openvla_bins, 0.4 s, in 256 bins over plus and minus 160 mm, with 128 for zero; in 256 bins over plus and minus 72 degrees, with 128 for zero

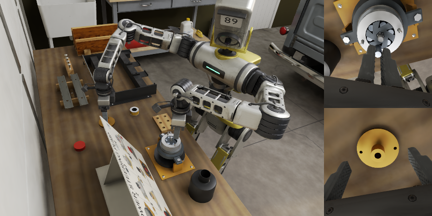R -259 28 1175, -6 78 62, -11 -63 77, 89. L 55 100 970, -6 78 63, 11 -62 78, 10. Base. Camera 828, 6 -78 -63

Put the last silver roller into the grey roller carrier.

128 128 128 128 128 128 206 128 130 129 128 128 128 18 128 128 128
